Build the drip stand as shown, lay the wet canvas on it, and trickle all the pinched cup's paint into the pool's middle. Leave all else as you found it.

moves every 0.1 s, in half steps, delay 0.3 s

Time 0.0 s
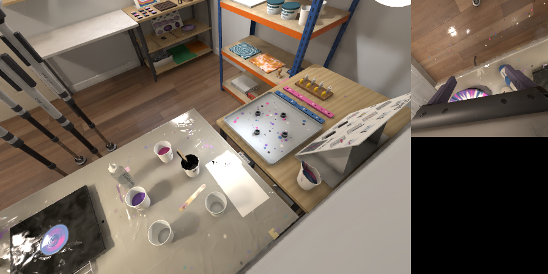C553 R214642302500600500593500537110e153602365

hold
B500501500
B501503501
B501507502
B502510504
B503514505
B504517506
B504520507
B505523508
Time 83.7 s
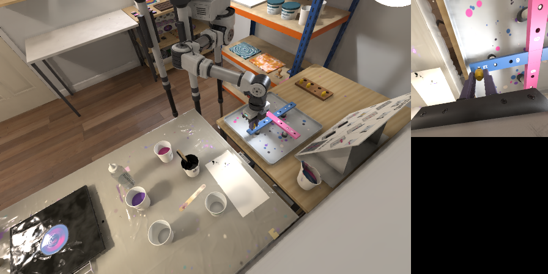C553 R544673389500600499582500557019e469606440

R500506500
R500504500
R500504500
R500504500
R500504500
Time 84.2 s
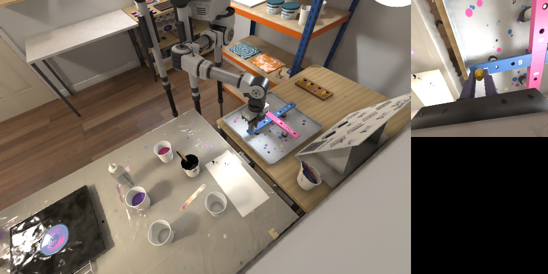C553 R543675390500600499582500557019e469607440

R500506500
R500510500
R500508500
hold
hold
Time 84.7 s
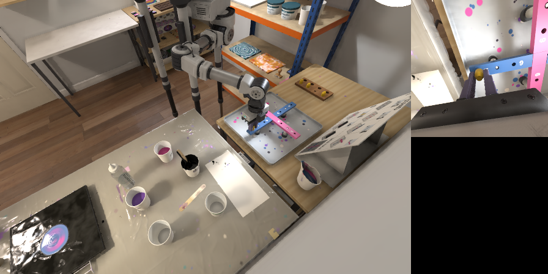C553 R543676390500600499582500557019e469608439

R500500500500502500519
hold
hold
hold
hold
hold
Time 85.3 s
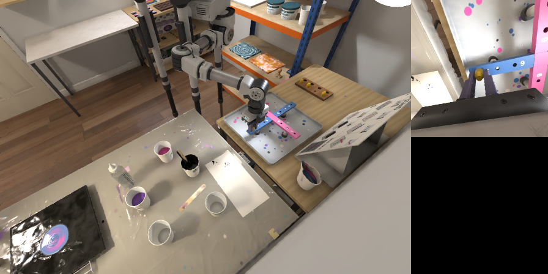C553 R543678390500600499583500556019e469608439

R500496500
R500472502
R504446503
R533440520
R563454539
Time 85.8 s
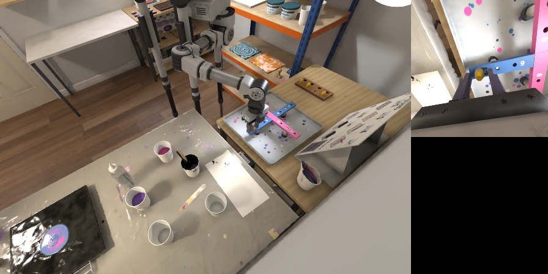C553 R543677390500600499583500556038e469608439

R585480550
R591500553
R593510555
R593512555502500500500
R594514557
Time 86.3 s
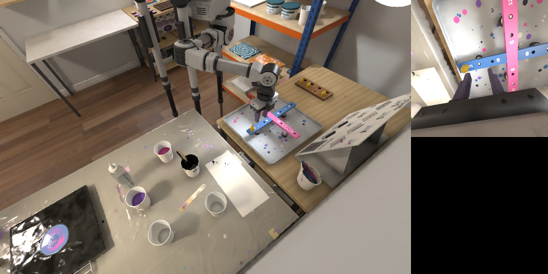C553 R552666395500600499583500556038e474602437

R594514557
R593512555
R593512555
R593512555500500500500
R594514557
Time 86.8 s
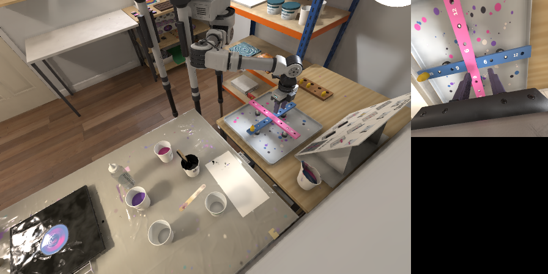C553 R580669411500600500583500556038e492602430

R594514557
R593512555
R593512555
R593512555
R594512557
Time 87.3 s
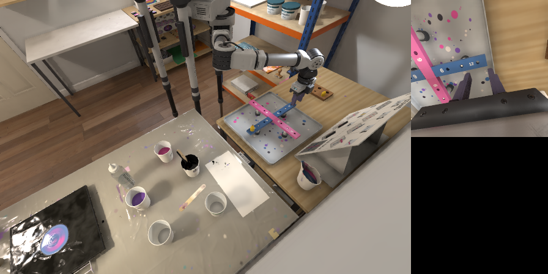C553 R605673425500600500583500556038e516604426

R594512557
R594512557502500500500
R593512555
R587512552
R578510547
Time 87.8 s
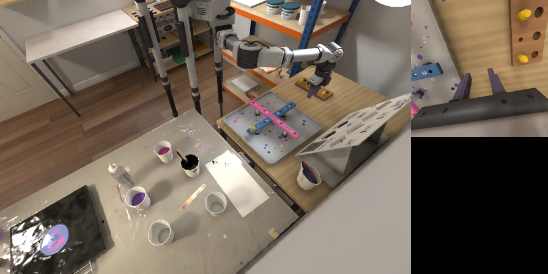C553 R630676440500600500583500556038e542607430

R561508535
R541506525
R520504512
R506500503
hold
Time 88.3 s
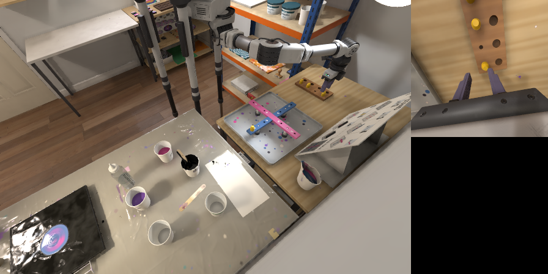C553 R651678451499600501583500556038e564610439

hold
R500500500
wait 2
R500520500
R500542500
R500552500
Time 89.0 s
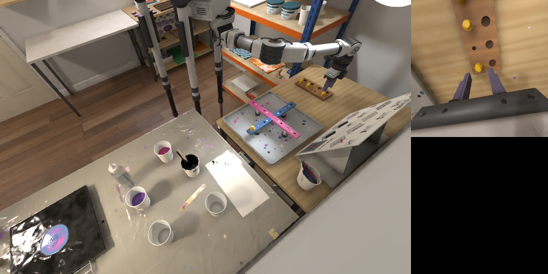C553 R655679453500600500583500556038e566611440

R500546498498500500500
R500526498
R500510500
hold
R500500500500500500462
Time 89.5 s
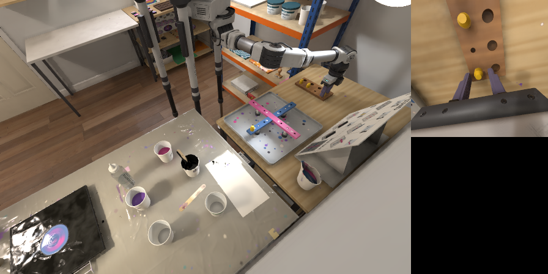C553 R655689453500600500583500556038e567615440

hold
hold
hold
hold
hold
hold
